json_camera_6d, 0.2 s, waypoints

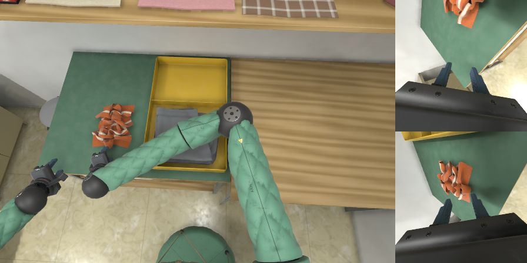R -373 97 946, -17 -40 90, 17 89 42, 46. L -575 145 929, -16 -39 91, 18 89 42, 45. Base. Camera 1046, -1 -37 -93
{"right": {"position": [-0.373, 0.097, 0.946], "rotation": [0.971, -0.224, 0.085, 0.169, 0.891, 0.422], "gripper": 0.046}, "left": {"position": [-0.575, 0.145, 0.929], "rotation": [0.970, -0.230, 0.073, 0.180, 0.891, 0.416], "gripper": 0.045}, "base": [0.000, 0.000, 0.000]}

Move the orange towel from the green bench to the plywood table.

{"right": {"position": [-0.370, 0.088, 0.948], "rotation": [0.979, -0.175, 0.108, 0.127, 0.929, 0.348], "gripper": 0.043}, "left": {"position": [-0.568, 0.130, 0.934], "rotation": [0.975, -0.217, 0.047, 0.188, 0.919, 0.346], "gripper": 0.045}, "base": [0.000, 0.000, -0.001]}
